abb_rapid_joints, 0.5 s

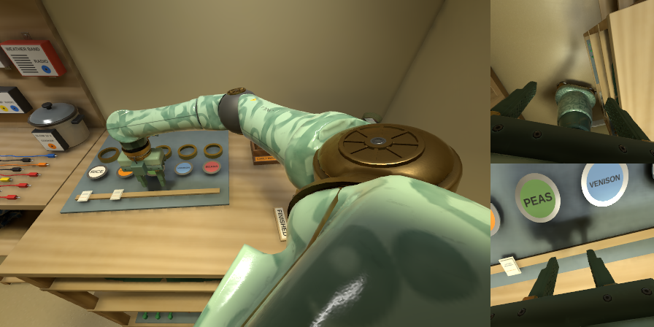R joints 76 38 -85 66 108 -95 114, 556 -300 66, -2 0 -100, -83 -55 2, 46. L joints 62 -23 21 65 40 -164 66, 570 149 186, -3 0 -100, 0 -100 0, 110. Torso joints 401. Base. Head -59 45. Camera 88 -70 581, 36 -61 -70, -86 -51 0
T_ROB_R: MoveAbsJ [75.7,37.6,-84.8,65.7,108.0,-94.9,113.6], vmax, fine, tool0;
T_ROB_R: g_MoveTo 46.5;
T_ROB_L: MoveAbsJ [62.0,-23.4,20.5,65.0,40.1,-163.8,65.9], vmax, fine, tool0;
T_ROB_L: g_MoveTo 110.0;
Set_torso [400.6];
Set_base [0.0,0.0,0.0];
Set_head [-59.3,44.7];

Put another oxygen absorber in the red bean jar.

T_ROB_R: MoveAbsJ [75.5,33.0,-84.5,60.4,107.1,-94.1,112.6], vmax, fine, tool0;
T_ROB_L: MoveAbsJ [62.0,-23.3,20.6,64.9,40.2,-163.8,65.9], vmax, fine, tool0;
Set_base [0.1,0.1,0.0];
